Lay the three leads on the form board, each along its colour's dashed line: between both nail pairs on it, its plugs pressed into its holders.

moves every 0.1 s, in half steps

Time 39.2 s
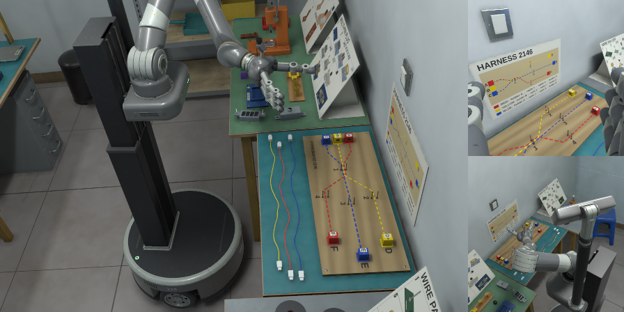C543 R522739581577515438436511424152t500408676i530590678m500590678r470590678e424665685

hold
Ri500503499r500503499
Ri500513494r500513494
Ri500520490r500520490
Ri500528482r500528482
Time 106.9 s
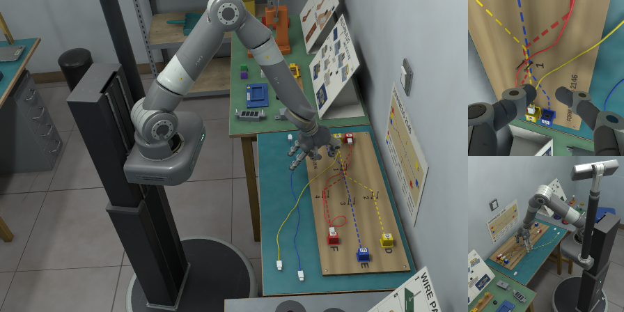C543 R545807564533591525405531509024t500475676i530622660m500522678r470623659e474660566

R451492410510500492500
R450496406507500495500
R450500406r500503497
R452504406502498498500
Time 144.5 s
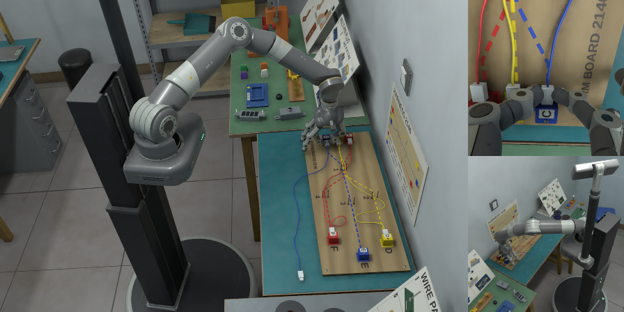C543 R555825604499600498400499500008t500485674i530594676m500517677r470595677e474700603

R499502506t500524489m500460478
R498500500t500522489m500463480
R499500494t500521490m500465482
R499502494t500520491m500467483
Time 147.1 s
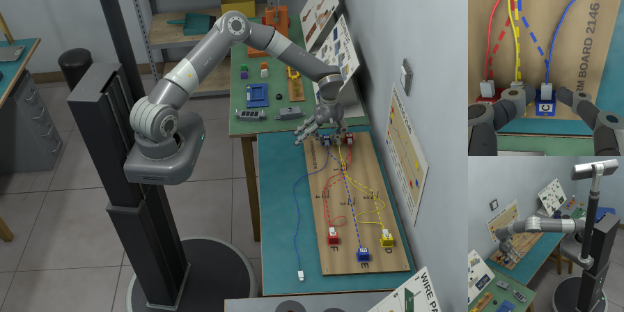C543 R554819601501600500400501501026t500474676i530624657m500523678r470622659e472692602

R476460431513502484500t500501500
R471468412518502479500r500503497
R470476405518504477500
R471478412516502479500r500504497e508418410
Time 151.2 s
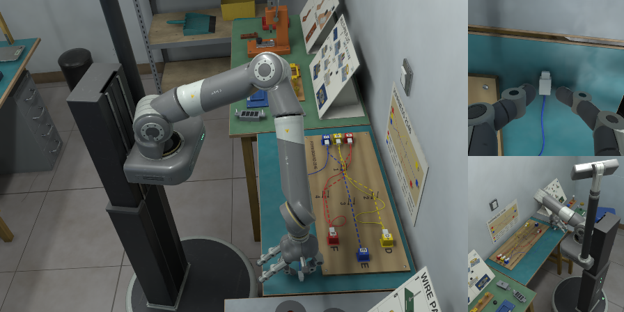C543 R514829461501600501400501496025t500475676i530624657m500523678r470625657e502691530

R500508500
R500508500
R500508500
R500508500
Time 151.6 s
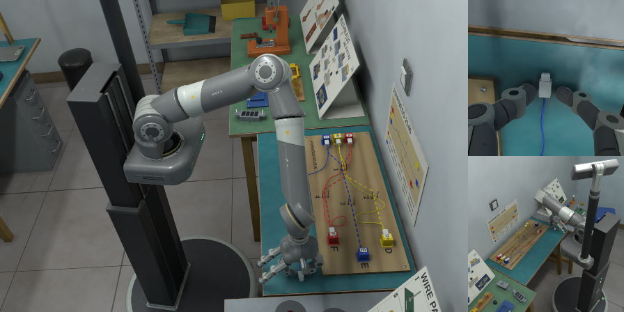C543 R514831461501600501400501496025t500475676i530624657m500523678r470625657e502692530

R500500500
Rm500499500
hold
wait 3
Rt500506500m500495500
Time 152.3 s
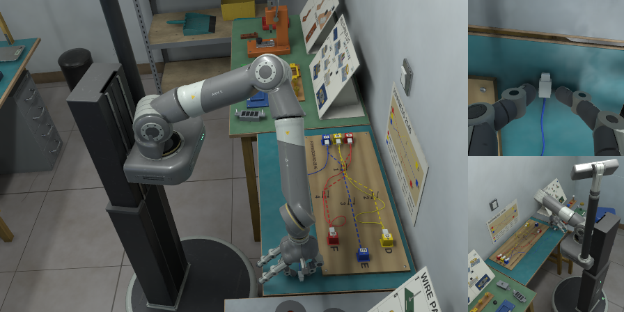C543 R514831461501600501400501496024t500475676i530624657m500522678r470625657e502692530

R500502500
Rm500495500
Rt500506500m500495500
Rt500507499m500495500
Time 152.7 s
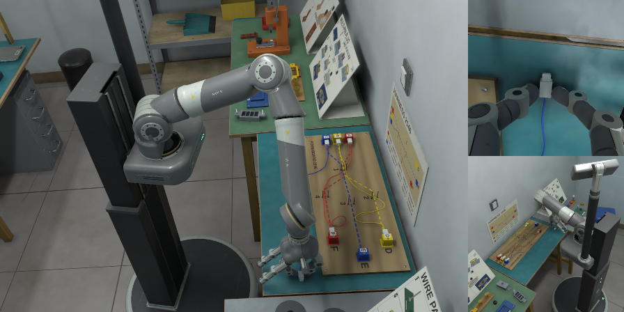C543 R515831461501600500400501496015t500479677i530624657m500517678r470625657e502692530

R498498502m500495500
R498482502t500505498m500495498r500499501
R500460502498500500500t500508496i500495505m500486493r500494505
R499442504496500497500t500513494i500493506m500477489r500493506
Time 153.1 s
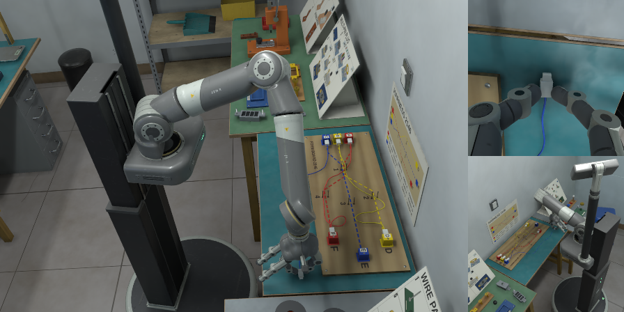C543 R515826461501600500400501496011t500482676i530624658m500516679r470624658e501689532

R499434508493498495500t500514494i500493506m500477489r500493506
R501418514487496492500i500492506r500492506
R503402519484496489500i500492506r500492506
R502396523482494487500i500492506r500492506
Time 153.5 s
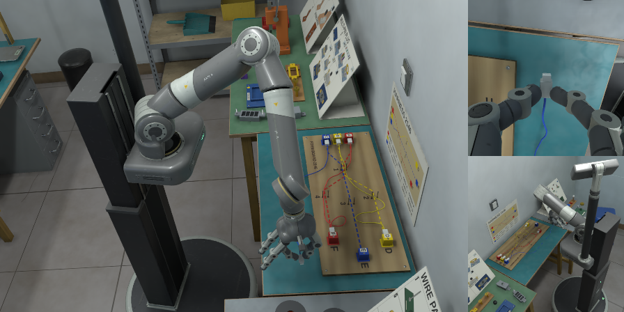C543 R515808464508599491401508493010t500482676i530614666m500515678r470614665e493674542

R500396522482494487500i500492505r500492505e436426572
R500396522482496489500i500492505r500492505
R502394523482496489500i500494504r500492505
R502394523482494487500i500493504r500492504
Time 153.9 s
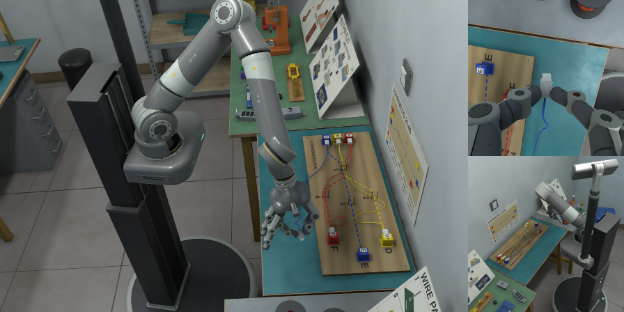C543 R515785469519596479402517487010t500482676i530605672m500515678r470605672e477658557

R502396521482494487500
R508404522482496489500i500498501r500496502e410458557
R513412527484496489500i500498501r500495502e422476559
R523416533485496491500e438496572
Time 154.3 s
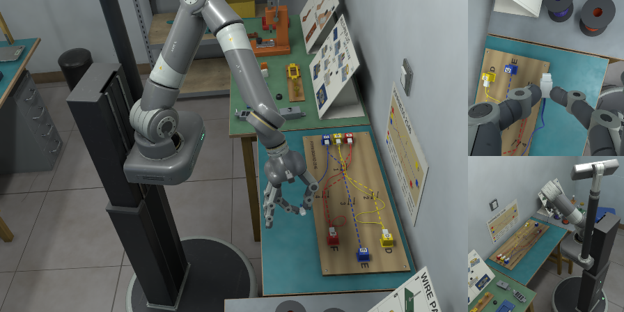C543 R517764474529590468405524481010t500482676i530601674m500515678r470598675e457648569

R532416538485496493500
R542418546485496493500
R552420552485494495500
R555424555484494497500
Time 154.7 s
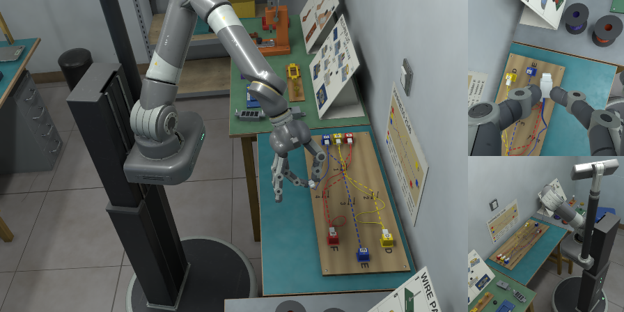C543 R525746483535585460407527475010t500482676i530600675m500515678r470595676e447652587

R557424557487496496500
R559424557487496496500
R557424555487494496500
R557426555487494496500
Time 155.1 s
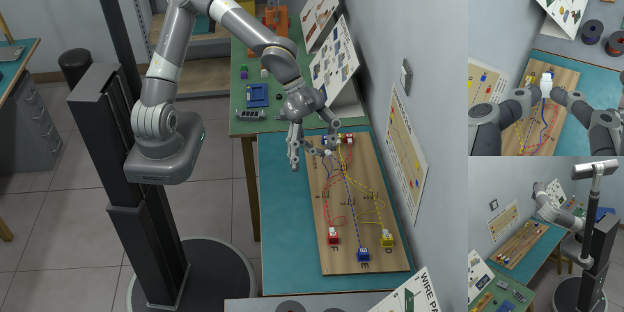C543 R537729496539579453409527469010t500482676i530600675m500515678r470595676e443662600

R555426557487496496500
R557428557487496496500
R561432558489494496500
R567442555491492494500
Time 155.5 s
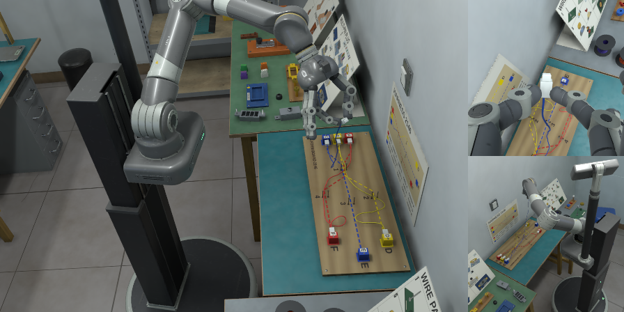C543 R549713509543573447411526463010t500482676i530600675m500515678r470595676e442669607

R576454550493488495500
R587470548495486493500
R593486545497486493500
R596496544499484494500
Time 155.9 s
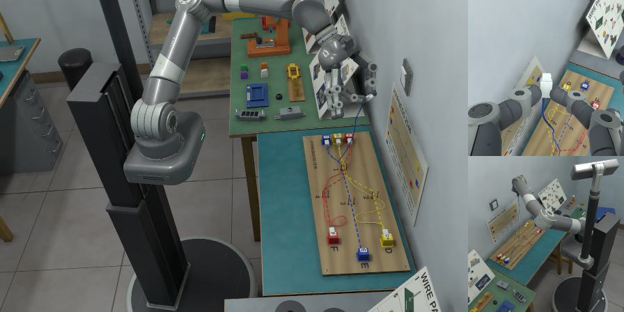C543 R568706520551569448415528454010t500482676i530600675m500515678r470595676e449672606

R598500542501484492500
R595500539503484492500
R589500538503484492500
R574500532501486492500
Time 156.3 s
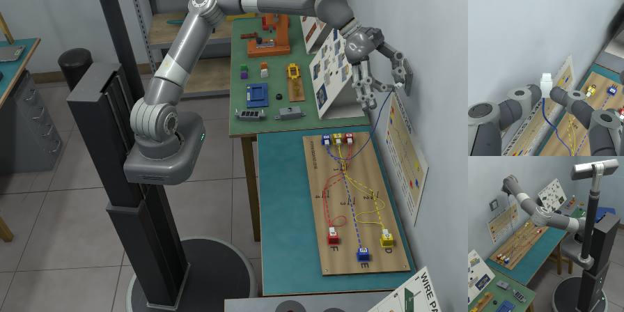C543 R589706529559567455422532446010t500482676i530600675m500515678r470595676e459673601

R553500522501490494500
R530498512
R511500504500496498500
hold
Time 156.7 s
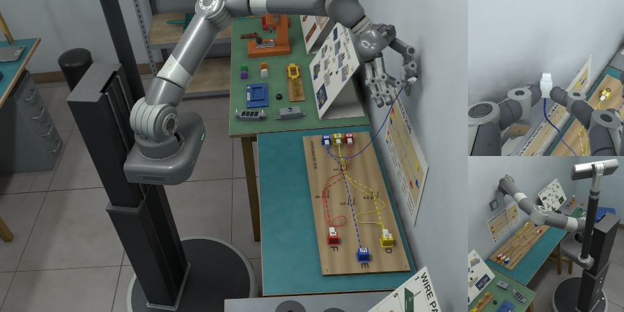C543 R597706533562566458426533442010t500482676i530600675m500515678r470595676e463674598

hold
hold
hold
hold
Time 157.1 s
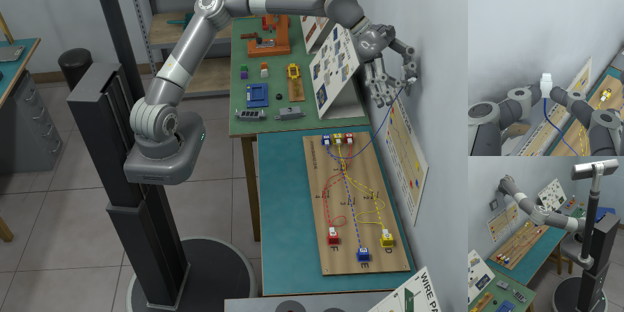C543 R597706533563566458426534442010t500482676i530600675m500515678r470595676e462674598

hold
hold
hold
hold
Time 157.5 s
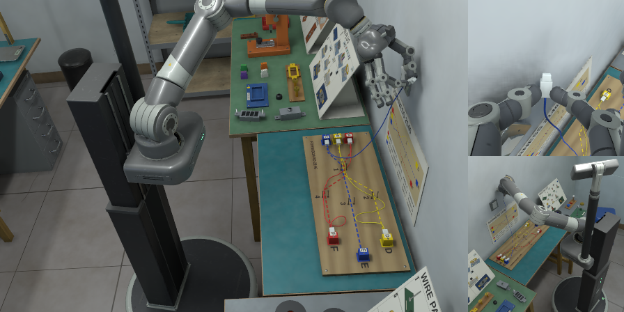C543 R597706533563566458426534442010t500482676i530600675m500515678r470595676e462674598

hold
R498504487502498502500
R497510473503494507500
R496514465503492507500
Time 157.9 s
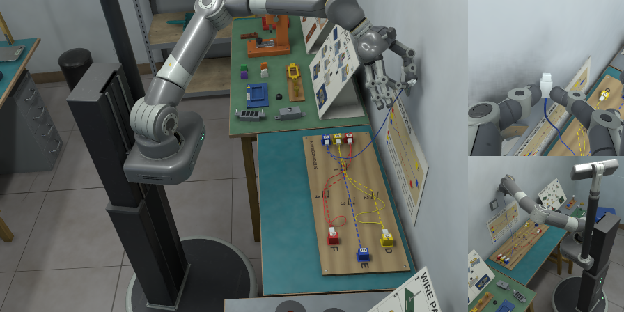C543 R596707530562567460426533441010t500482676i530600675m500515678r470595676e463672596

R498514467503494507500
R497516473503494507500
R496522477503494507500
R497526483503496505500
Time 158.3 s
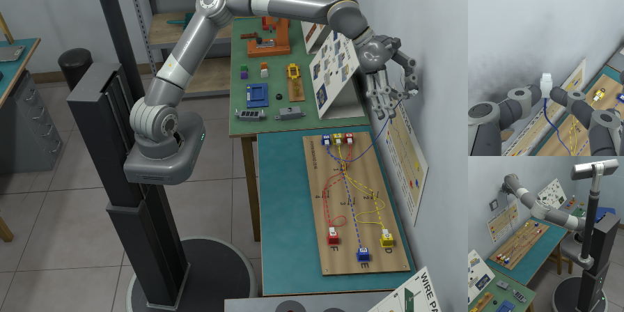C543 R596711524561571464428530438010t500482676i530600675m500515678r470595676e465669591

R497532495
R499534506
R500534510
R499532508500500502500
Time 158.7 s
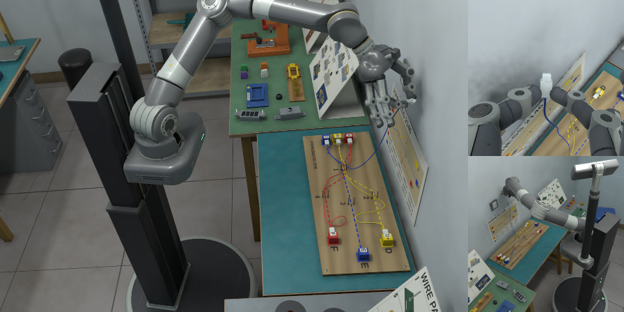C543 R595718524560572465428530437010t500482676i530600675m500515678r470595676e466670592

R499532506
R494532499502502500500
R488534488504504501500
R477534467508510503500
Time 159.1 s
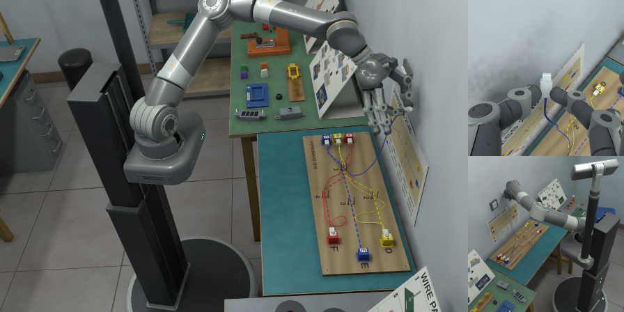C543 R594725524559573465427530439010t500482676i530600675m500515678r470595676e466672593

R468536450511514508500
R464536441513516508500
R461538436513518508500
R459538436513518508500
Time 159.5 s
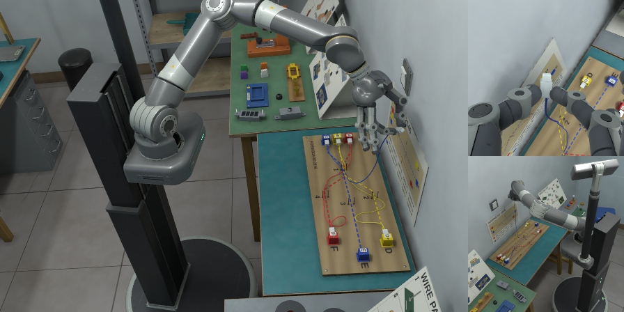C543 R587734512551579465419531451010t500482676i530600675m500515678r470595676e469671589

R459540436513518508500
R459540436513518508500
R459538436513518508500
R459540436513518508500
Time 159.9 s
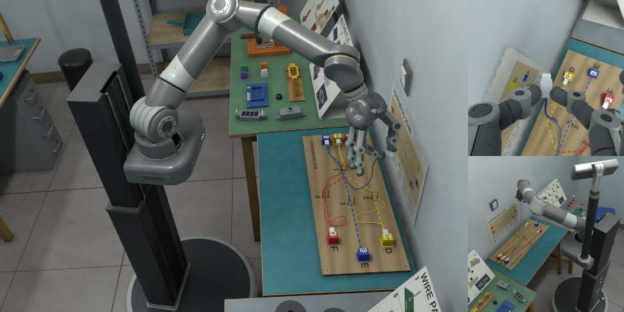C543 R577743498541585467411530466010t500482676i530600675m500515678r470595676e474669582

R459540436513518506500i500499500m500477489
R459538436515518509500
R459538436515518509500
R460538438513518508500i500497501
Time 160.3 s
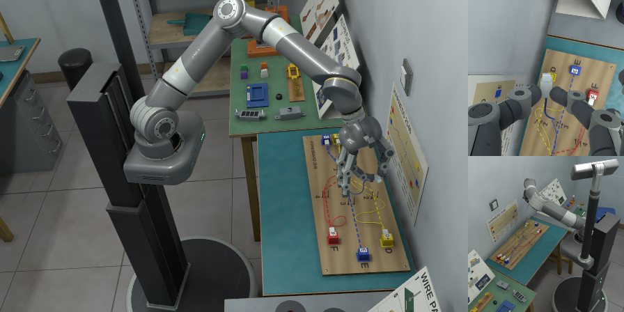C543 R568752483531591471406527481010t500482676i530598675m500515678r470595676e480669573

R464536443511516508500
R472528454509514506500
R479520468508510503500
R489508484
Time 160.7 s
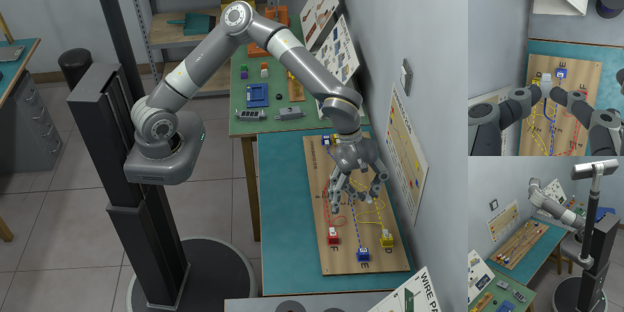C543 R562758473525594475403524493010t500482676i530596676m500515678r470595676e485670565

R497502495
hold
hold
hold
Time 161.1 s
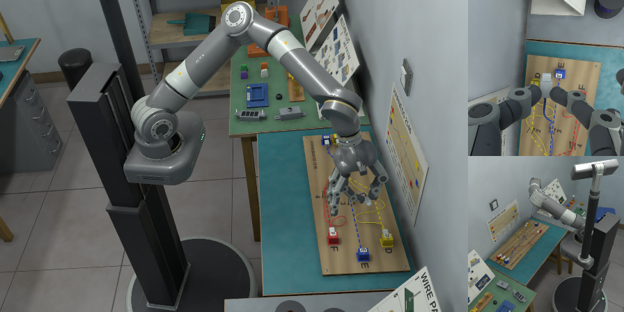C543 R562759472524594475403523494010t500482676i530596676m500515678r470595676e485670564

R504506503
R507514505498502500500
R501524506
R491530506500500502500
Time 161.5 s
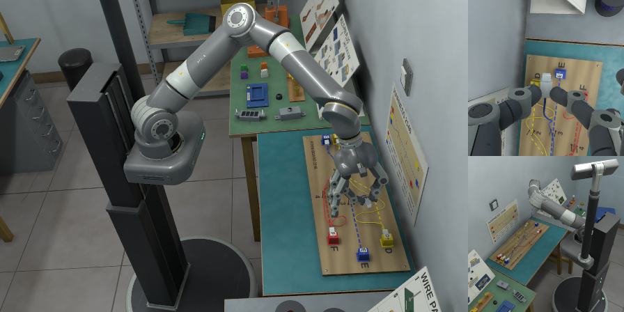C543 R562763474524594475403523494010t500482676i530596676m500515678r470595676e486672565

R489540506504500503500
R495554503505502505500
R504572503509502508500
R508588503512500510500
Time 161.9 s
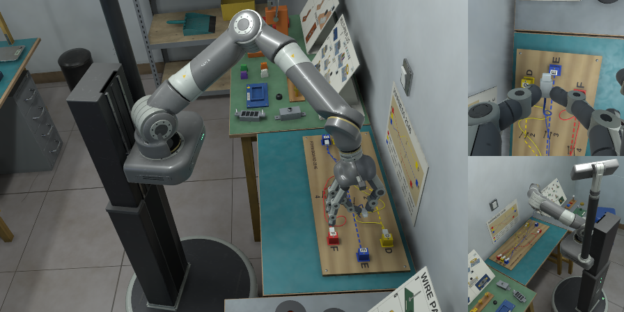C543 R561776475519596479402519496010t500482676i530596676m500515678r470595676e489676563

R508596501514502511500
R510598502514502511500
R510596502514502513500
R508594503514502513500
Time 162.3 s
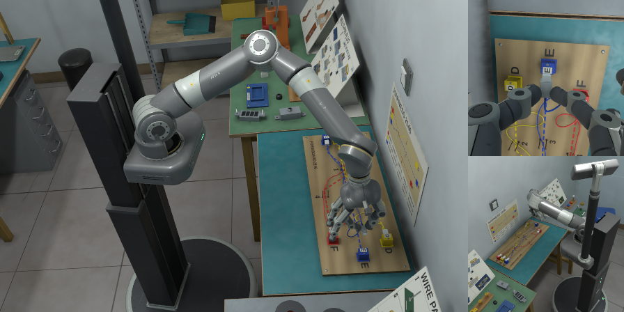C543 R563798475509599489400509499010t500482676i530596676m500515678r470595676e498688554

R508584501513500508500
R506572499511500508500
R502556498509500508500
R501548496507500505500
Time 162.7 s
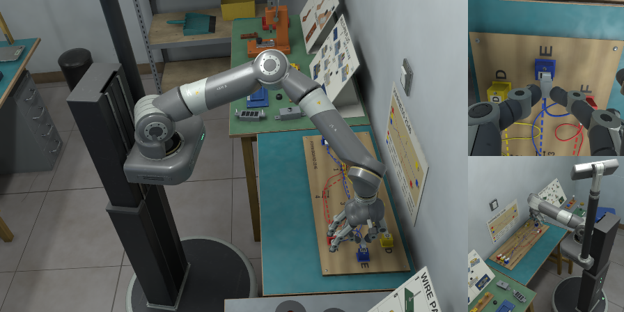C543 R564813475502600497400502500010t500482676i530596676m500515678r470595676e504699545

R501540496506500503500
R501534496506500503500
R500518498504500503500
hold
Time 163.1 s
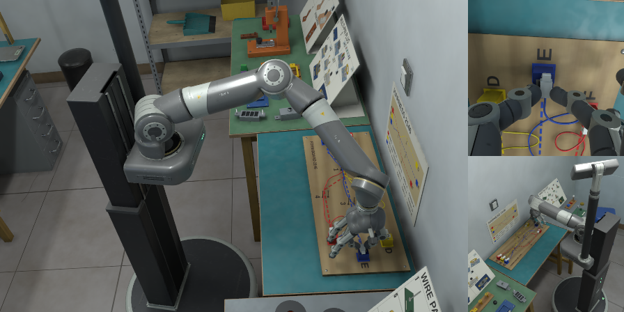C543 R564819475500600500400500500010t500482676i530596676m500515678r470595676e506704540

hold
R500500500
Rt500511496i500498501m500480491
R500502500t500508497m500484493r500499500
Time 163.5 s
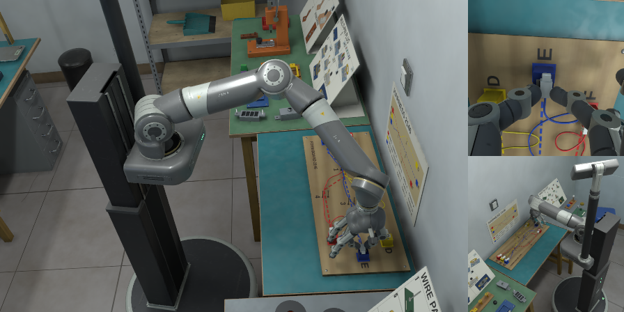C543 R564819475500600500400500500010t500482676i530595676m500515678r470595676e506704540

R500504500502500500500t500506498m500488495
R502504498512500502500t500504499m500490496
R503504494523500506500t500504499i500502499m500492497r500503499
R501502492529498507500t500504499i500506497m500494498r500506498
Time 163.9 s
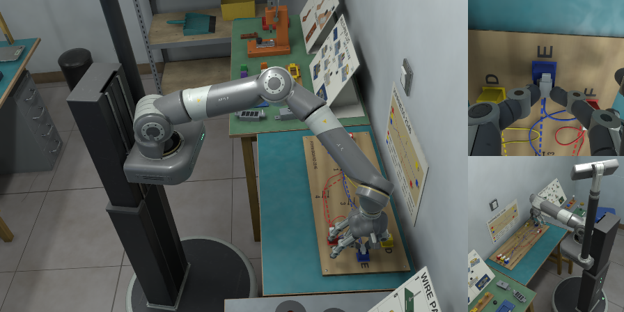C543 R565820475497599511400497500011t500481676i530595676m500515678r470595676e506705533

R499502492531498508500t500503499i500509495m500495498r500509496
R501504494529498507500i500511494r500510495
R501506494529498507500i500511494m500496499r500510494
R501506494531498508500i500509495r500509494
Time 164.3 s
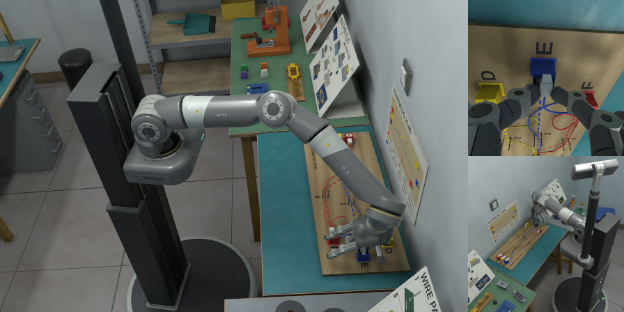C543 R565820474490594532400491497012t500481676i530607670m500516678r470607670e505711514

R501508494529498507500t500502499i500507496m500496499r500508495
R499508496517498505500i500506496r500506496
R498510500508500501500i500505497r500505497
R498510502i500504497
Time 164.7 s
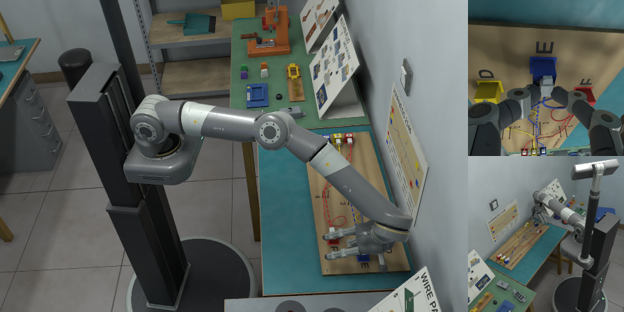C543 R565820473488590542401489495012t500481676i530615665m500517678r470614665e503720502

Rr500503498
Ri500502499m500496499
R498508502500500502500
Ri500501499r500501499
Rt500504499i500502498m500491496r500502499
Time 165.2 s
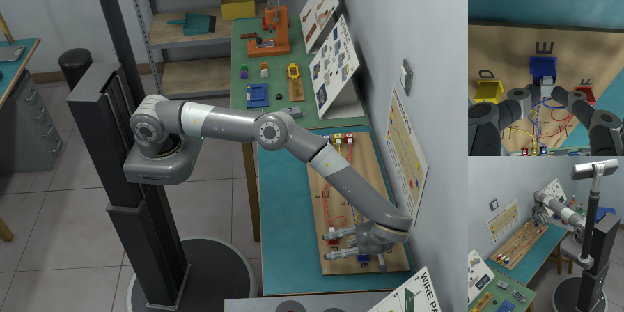C543 R565820473488590542401489495012t500481676i530617664m500517678r470616664e503720501

Rt500515494i500501499m500474488r500499501
Rt500528487i500495503m500457474r500495504
Rt500536480i500492506m500448463
R498506502r500493505
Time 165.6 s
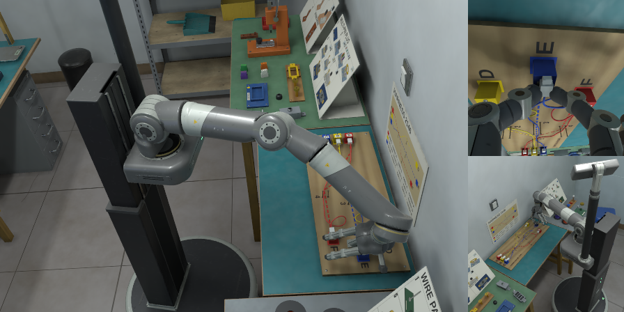C543 R565820473488590542401489495009t500483675i530613666m500515677r470613667e503720501

R497494504i500492505r500493505
R498482510i500492505r500493504
R499482526498502502500i500492505r500495503
R500492545496502501500i500492505r500497502
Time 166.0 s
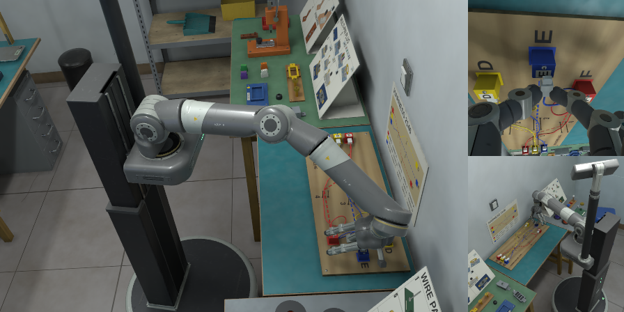C543 R565818477488590541401488496008t500483675i530604672m500515677r470605671e503716505

R503502549494502501500t500534481i500493503r500495503
R504510543
R502520525498502500500i500497501r500498501
R499528506i500497501r500499500
